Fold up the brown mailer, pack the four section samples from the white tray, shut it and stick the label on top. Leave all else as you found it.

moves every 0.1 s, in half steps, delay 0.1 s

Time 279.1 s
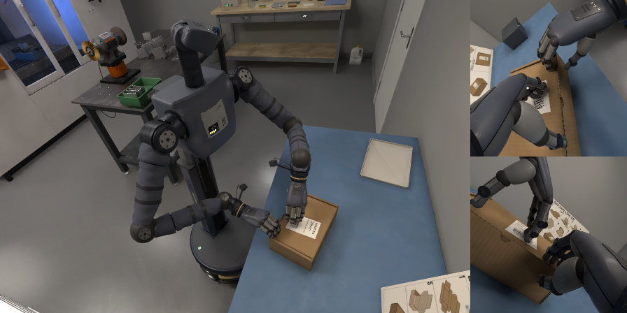C542 R510721382554578469568438461026t515526625i521567625m504568625r487568621l472570609e396687370 L528715399498600509525492596086t515504624i521403626m503404626r487402622l473404606e545684493

L522506457
Rm499499501 L555506458m501497500
L580504455m499495500
L581504456m499495500
L569504467m498495501
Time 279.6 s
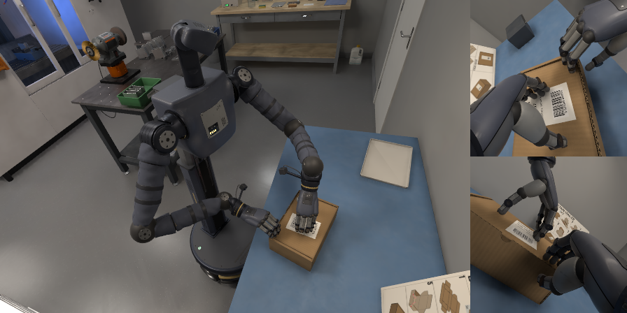C542 R510721382554578469568438461026t515526625i521567625m503568625r487568621l472570609e396687370 L541715388497599510526491596086t515504624i521403626m506404625r487402622l473403606e547678482

L552504492m498496501
L540506525
L536508546m497499501
Rm500498500 L536508555
L518508551m498504501
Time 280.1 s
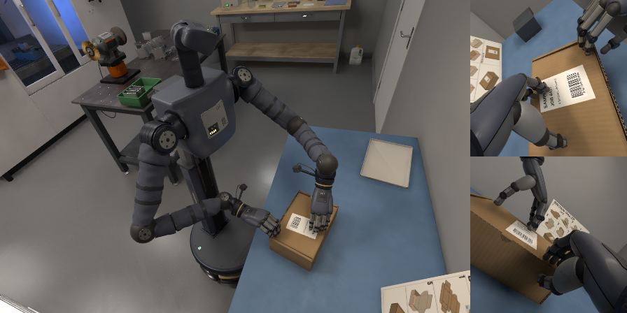C542 R510721382554578469568438461026t515526625i521567625m503568626r487568621l472570609e396687370 L551715393498600509526492596089t515504624i521403626m504397625r487402622l473403606e550677488

L484510540m499506501
L450510537m500507500
Rm501499501 L426510545m501507500
L421510546m502506500
L434508539
